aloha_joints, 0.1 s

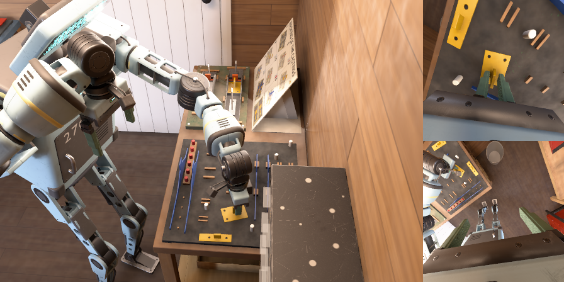R joints 139 33 -83 89 -57 115 -115, 396 -171 490, 0 0 -100, 0 -100 0, 110. L joints 90 4 -89 45 -100 81 -97, 591 61 38, 0 0 -100, -65 76 0, 19. Torso joints 495. Base. Camera 932 -653 1124, -36 61 -70, 88 47 -5
[1.563, 0.063, -1.552, 0.793, -1.741, 1.413, -1.693, 0.17, 2.431, 0.576, -1.455, 1.557, -1.001, 2.001, -2.000, 1.00, 0.495, 0.000, 0.000, 0.000]

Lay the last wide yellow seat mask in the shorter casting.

[1.563, 0.067, -1.554, 0.803, -1.745, 1.411, -1.686, 0.17, 2.431, 0.576, -1.455, 1.557, -1.002, 2.001, -2.000, 1.00, 0.495, 0.000, 0.000, 0.000]
